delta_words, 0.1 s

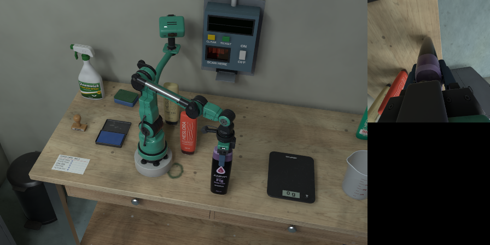R 133 1017 884, 0 100 0, -20 0 -98, 40. Camera 1215, 0 70 72, 100 0 0

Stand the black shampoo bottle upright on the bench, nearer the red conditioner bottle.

R up 23 close 40
